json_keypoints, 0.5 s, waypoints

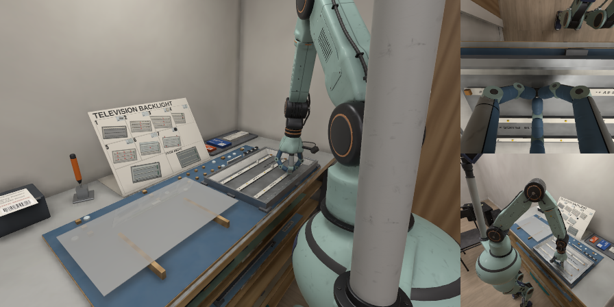R 264 -311 24, 0 0 -100, 50 87 0, 6, tips 0 -12 134, 10 4 134, -9 5 133. Base. Camera -83 498 440, 58 -73 -37, -78 -62 1
{"arm": {"points": [263.4, -311.1, 144.2, 257.2, -322.7, 24.2, 270.3, -300.0, 24.2], "thumb": [0.0, -11.8, 133.6], "index": [10.2, 4.5, 133.7], "middle": [-8.9, 5.5, 133.4]}, "base": [0.0, 0.0, 0.000]}

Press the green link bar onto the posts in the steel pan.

{"arm": {"points": [263.0, -311.2, 167.3, 252.5, -330.1, 47.3, 274.2, -292.6, 47.3], "thumb": [0.0, -20.3, 132.5], "index": [18.0, 9.4, 132.6], "middle": [-17.1, 10.5, 132.3]}, "base": [0.0, -0.2, 0.000]}
